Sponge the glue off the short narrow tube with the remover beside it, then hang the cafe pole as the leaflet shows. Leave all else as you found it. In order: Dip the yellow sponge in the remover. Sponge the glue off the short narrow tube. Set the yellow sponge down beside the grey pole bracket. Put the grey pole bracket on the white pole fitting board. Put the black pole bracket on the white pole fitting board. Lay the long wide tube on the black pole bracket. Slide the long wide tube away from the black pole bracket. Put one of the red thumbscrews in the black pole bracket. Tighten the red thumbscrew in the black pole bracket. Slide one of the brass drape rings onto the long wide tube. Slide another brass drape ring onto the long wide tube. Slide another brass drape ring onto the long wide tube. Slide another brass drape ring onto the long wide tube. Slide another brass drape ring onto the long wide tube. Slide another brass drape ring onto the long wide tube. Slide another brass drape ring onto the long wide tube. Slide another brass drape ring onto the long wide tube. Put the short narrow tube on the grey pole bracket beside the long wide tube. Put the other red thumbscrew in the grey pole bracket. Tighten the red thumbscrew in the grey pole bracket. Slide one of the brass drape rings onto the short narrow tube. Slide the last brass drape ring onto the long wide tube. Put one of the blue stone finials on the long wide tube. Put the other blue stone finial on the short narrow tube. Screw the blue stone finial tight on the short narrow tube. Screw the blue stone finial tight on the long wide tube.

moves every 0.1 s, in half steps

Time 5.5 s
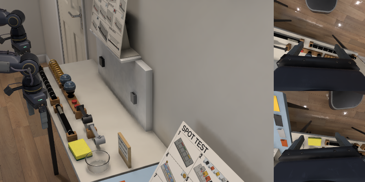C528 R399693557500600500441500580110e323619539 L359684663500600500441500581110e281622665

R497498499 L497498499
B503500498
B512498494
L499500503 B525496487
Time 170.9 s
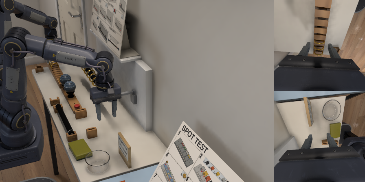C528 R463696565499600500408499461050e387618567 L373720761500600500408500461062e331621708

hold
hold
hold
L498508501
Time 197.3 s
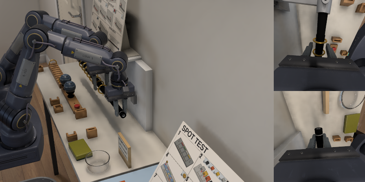C528 R476704584500600500408500461022e401621589 L451703642500600499408500461046e380631673

hold
hold
hold
L496482500
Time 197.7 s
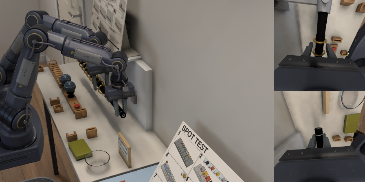C528 R476704584500600500408500461022e401621589 L451703642500600499408500461046e380631673

L493464500
L487444501
R497498502 L473438505
R492498514 L437454513e448466530
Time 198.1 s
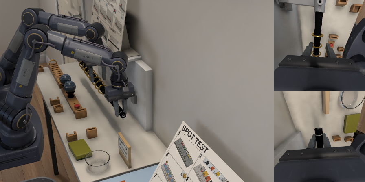C528 R475704584500600500408500461022e401621589 L447692642501600499408500461046e376629674

R486496527 L405478521500500500516
R481496538 L385490543
R480498540 L385496565
R480498543 L402502589
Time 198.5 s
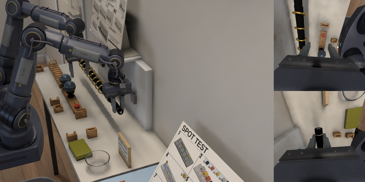C528 R472704591500600500408500461022e398620590 L424691653501600499408500461062e357619685

R481498545 L420506609
R480498543 L434510621
R481498542e487498517 L442512623
R481498542 L445512624
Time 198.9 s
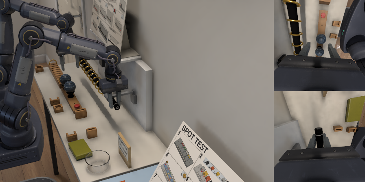C528 R468704601500600500408500461022e395620593 L410693678501600498408500461062e337617697

R480498540 L442510623
R483498537 L442510626
R486498530500500500523 L444512622503500501500
R490498518 L445512624
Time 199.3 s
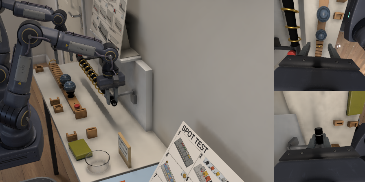C528 R465704608500600500408500461022e392619595 L398696705501600499408500461062e323618701

L443512625
L444512622
L444510622
L444510622
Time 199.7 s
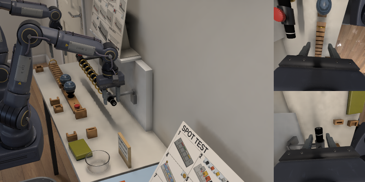C528 R465704608500600500408500461045e392619595 L386698731501600499408500461062e317619701

L445512624
L446512621
L444512622
L446524618
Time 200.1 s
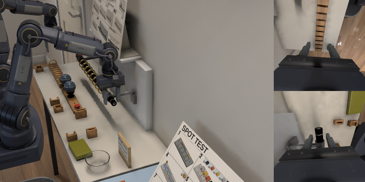C528 R465704608500600500408500461045e392619595 L375702757500600499408500461062e322619703

L452540608
L463564584503500501500
L476578555
L486570527
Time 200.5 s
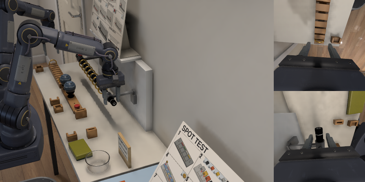C528 R465704608500600500408500461045e392619595 L367716773500600499408500461062e334622710

L494546509
L500522500
hold
hold
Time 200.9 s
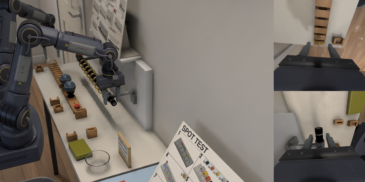C528 R465704608500600500408500461045e392619595 L367720774500600500408500461062e337623713

L499498498
hold
hold
R501500497 L501498497
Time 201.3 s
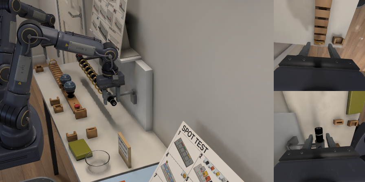C528 R465704608500600500408500461045e392619595 L367720774500600500408500461062e337623712

R500500496
L500498496
hold
hold
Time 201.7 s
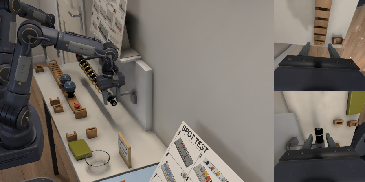C528 R465704608500600500408500461045e392619595 L367720774500600500408500461062e337623712

hold
R498484497
R497468495
R490448495
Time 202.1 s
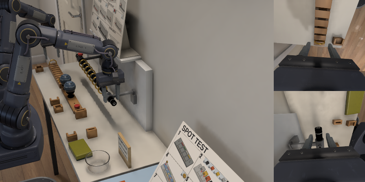C528 R465699608500600500408500461045e391618594 L367720774500600500408500461062e337623712

R479440497e471490480
R452456502e456486471
R424482510500500500503e444484452
R402504524e440486441
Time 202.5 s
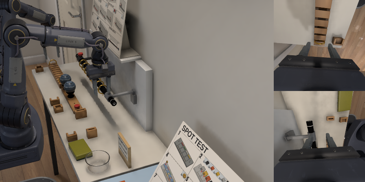C528 R456692609501600500408501461045e382615586 L367720774500600500408500461062e337623712

R392518539e445492442
R401530564e460496478
R418536584501500502495e473498524
R429542598e478498559 L500500500
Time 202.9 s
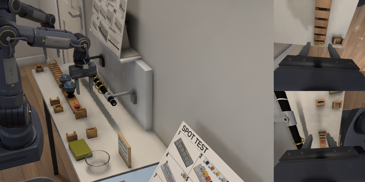C528 R433699624500600500408500461047e372614581 L367720774500600500408500461062e337623712

R439544599e480502574
R444552596e483508582
R449562588
R462574568
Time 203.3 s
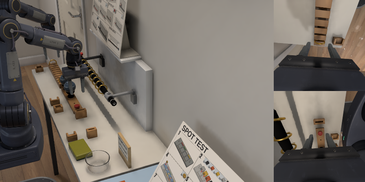C528 R422711644500600499408500461044e368616598 L367720774500600500408500461062e337623712

R477578543
R488564522
R496542509
R499520503
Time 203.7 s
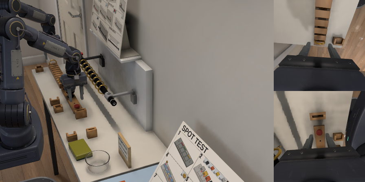C528 R420723649500600500408500461044e370619608 L367720774500600500408500461062e337623712

R500506500
hold
R501498497500502500500
hold
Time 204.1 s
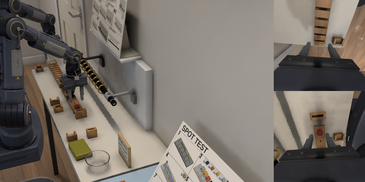C528 R420723649500600500408500462044e370619609 L367720774500600500408500461062e337623712

hold
R498508497e497504511
R498520497
R499534498
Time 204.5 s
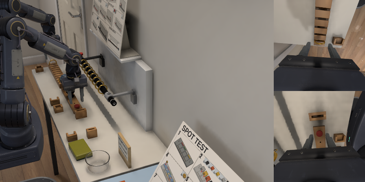C528 R420726649500600500408500462044e370619611 L367720774500600500408500461062e337623712

R499540498
R498536497
R498524497500500500460
R499512498500500500460
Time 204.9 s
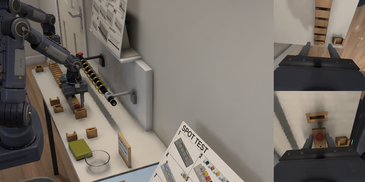C528 R420733649500600500408500462044e373621615 L367720774500600500408500461062e337623712

R499502498502500499460
hold
R498500497500500500469
R499500498
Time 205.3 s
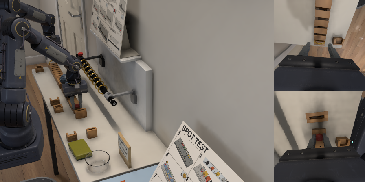C528 R420734649500600500408500462024e373621615 L367720774500600500408500461062e337623712

R499496498
R499482498
R499460498
R499424498e475484459
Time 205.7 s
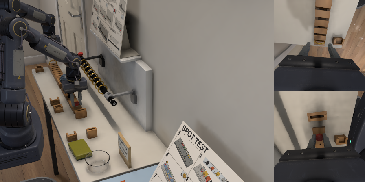C528 R419730649500600500408500462024e372620613 L367720774500600500408500461062e337623712

R501394497500498500500e470480444
R503376493500494500500e478480434
R508370486500488500500e488482432
R521380466500474500500e506484426
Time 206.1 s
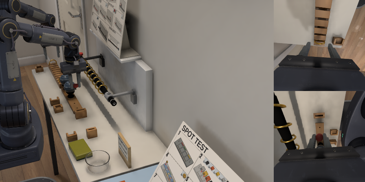C528 R420705648500600501409501458024e367616599 L367720774500600500408500461062e337624712

R538398443499454498500e522488422
R555436418499434498500e537494423
R567464404499418498500e541500425
R573482398499414498500e539504433
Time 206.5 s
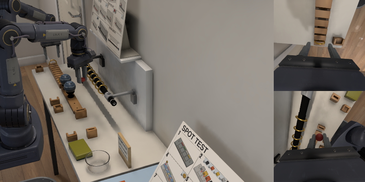C528 R433689630501600501444501417024e373614581 L367720774500600500408500461062e337624712

R572490408498422497500e532504454
R576496429500444496500e528502492
R583500451499464498500e531504528
R585504470499482498500e540506553
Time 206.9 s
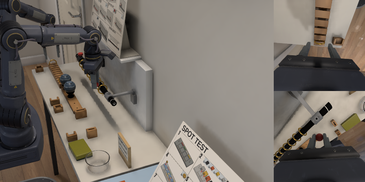C528 R450689617501600501478501402024e380615579 L367720774500600500408500461062e337623712

R581506483
R560508491
R537512496
R515508498502500499500
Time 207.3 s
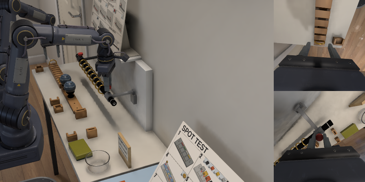C528 R462691615502600501479501402024e388617588 L367720774500600500408500461062e337623712

hold
hold
hold
hold
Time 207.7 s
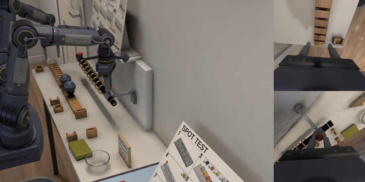C528 R462691615502600501479501402024e389617588 L367720774500600500408500461062e337623712

R499502498
R497504499
R497504499
R497502499
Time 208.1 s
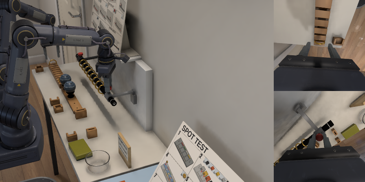C528 R462692615502600501479501402024e389617588 L367720774500600500408500461062e337623712

R499504498
R499508498
R499508498
R499508498
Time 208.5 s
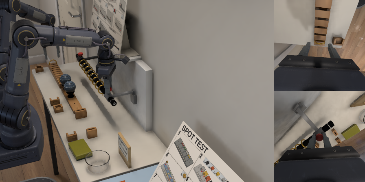C528 R462693615502600501479501402024e389617588 L367720774500600500408500461062e337623712

R499508498
R499508498
R499498498
R499498498
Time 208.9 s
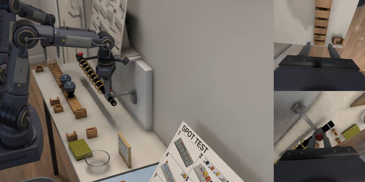C528 R462694615502600501479501402024e389617588 L367720774500600500408500461062e337623712

hold
hold
hold
hold
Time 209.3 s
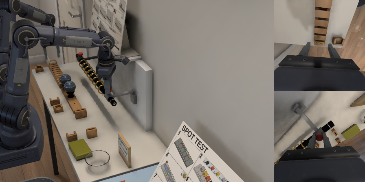C528 R462694615502600501479501402024e389617588 L367720774500600500408500461062e337623712

R499500498500504500500
R499500498500536500500
R499500498502574499500
R499502498503592501500
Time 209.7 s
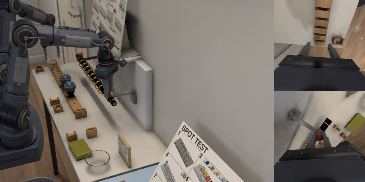C528 R462694615502600501446502416024e388617590 L367720774500600500408500461062e337623712

R499500498503594501500
R499500498503596501500
R499502498503596501500
R499502498503596501500
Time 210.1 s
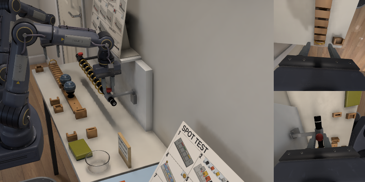C528 R462694615502600501404502471024e387618595 L367720774500600500408500461062e337623712

R499500498503596501500
R499500498503598501500
R499502498503596501500
R499500498503594501500
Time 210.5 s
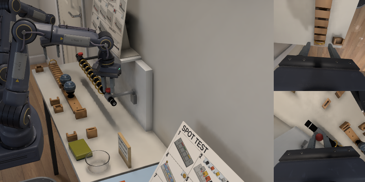C528 R462694615502600501409501541024e385619602 L367720774500600500408500461062e337623712

R499500498503594501500
R499500498503598501500
R499502498502596499500
R499502498502596499500
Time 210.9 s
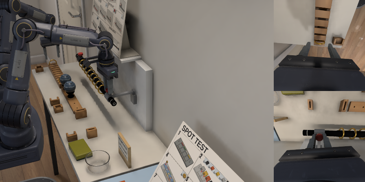C528 R462694615502600500458500591024e384621611 L367720774500600500408500461062e337623712

R499500498503594501500
R499502498503596501500
R499502498502596499500
R499500498502596499500
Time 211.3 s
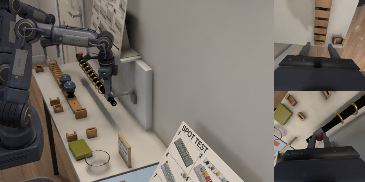C528 R462694615501600500519499598024e384625620 L367720774500600500408500461062e337623712

R499500498503598501500
R499502498503596501500
R499502498502594499500
R499502498502590499500
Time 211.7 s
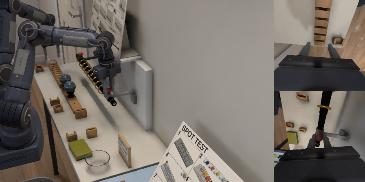C528 R462694615501600500584499555024e384630628 L367720774500600500408500461062e337623712

R499502498502560499500
R499502498502524499500
hold
hold
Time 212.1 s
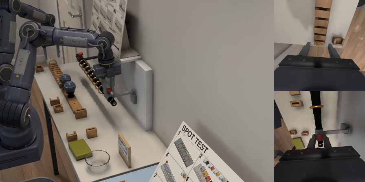C528 R462694615501600501592498538024e384633631 L367720774500600500408500461062e337623712

R499502498500502500514e503506508
R499502498500502500511e503506508
Re502504503
R499502498502492499500
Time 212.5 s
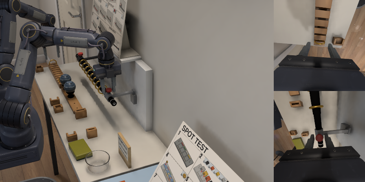C528 R462695616501600500593499537035e385634632 L367720774500600500408500461062e337623712

R498500497500454500500
R498498497499412498500
R501498497499394498500e495468454
R501498497499388498500
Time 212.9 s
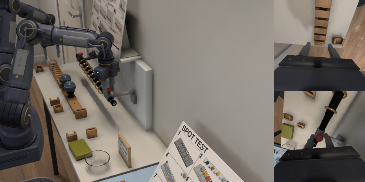C528 R462695616502600501561498579035e384628625 L367720774500600500408500461062e337623712

R501498497497390499500
R498498497497390499500e503472448
R498498497499388498500
R498500497499390498500
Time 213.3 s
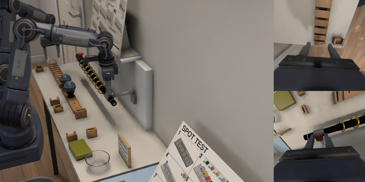C528 R462694615502600501484500599035e384622613 L367720774500600500408500461062e337623712

R499500498497388499500e508484448
R499498498497390499500
R499498498497388499500e511490453
R498498497500388500500
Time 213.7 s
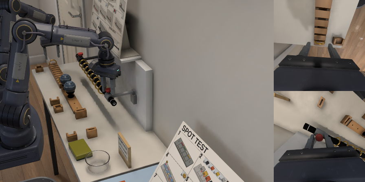C528 R462695615502600500411501546035e386619601 L367720774500600500408500461062e337623712

R499500498500390500500
R501500497499388498500e512496462
R499498498499390498500
R497498499497388499500
